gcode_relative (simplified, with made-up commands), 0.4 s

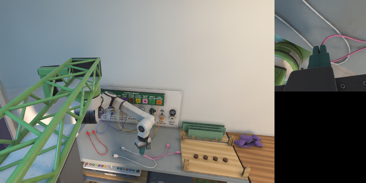R 480 -278 79, 5 6 -100, 46 -89 -3, 2. Base. Camera -387 -212 930, 91 -4 -42, -4 -100 0

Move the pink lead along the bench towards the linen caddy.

G91 G1 X-18.5 Y28.3 Z-43.3 A1.7 B-0.1 C0.0 S0.0
